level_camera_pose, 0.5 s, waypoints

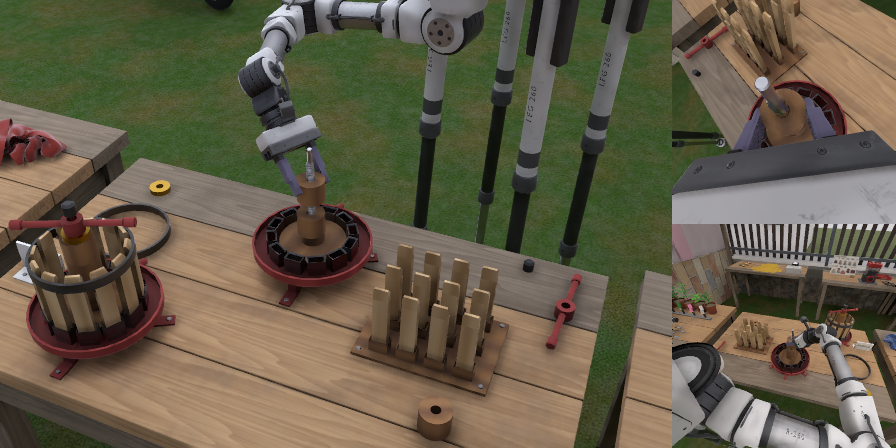R -54 813 1155, 43 70 -57, -80 1 -60, 53. Base. Camera 1016, 0 62 78, 100 1 0
R486703539543570443420501440053 B500500500

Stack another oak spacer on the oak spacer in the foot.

R486712539542571443420500440043
